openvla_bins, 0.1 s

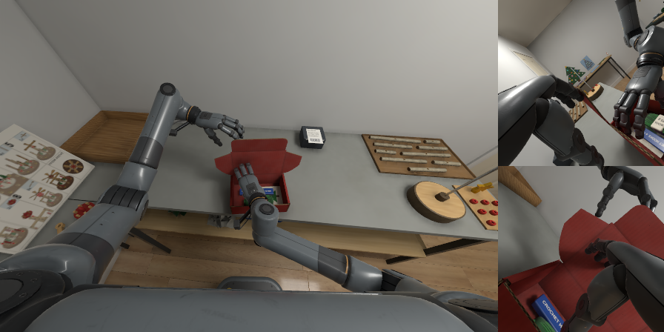R -11 82 682, -2 11 99, -36 -93 10, 96, tips 16 -30 111, 31 125 111, 6 126 112, -20 125 109. L -76 -97 629, 54 56 62, -80 13 58, 87, tips 17 5 124, 28 -99 125, 6 -98 125, -17 -99 121. Base. Head 1 52. Camera 1469, 0 -62 -78

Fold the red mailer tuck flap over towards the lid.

128 128 128 128 128 128 255 129 127 127 128 128 128 128 128 128 128 128 128 127 131 127 132 136 138 230 128 128 128 128 128 128 128 128 128 128 128 128 128 128 128 128 128
